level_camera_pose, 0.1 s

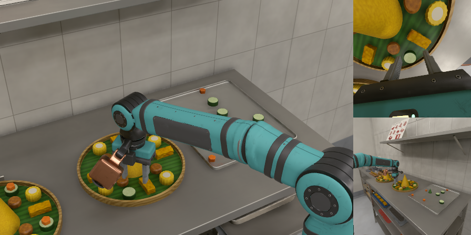R -104 954 1035, 0 100 -1, 95 0 -32, 52. Base. Camera 1023, 1 58 81, 100 -2 0
R474739509500600499595500468052 B500500500

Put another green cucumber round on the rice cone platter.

R486735520500600499590500456052
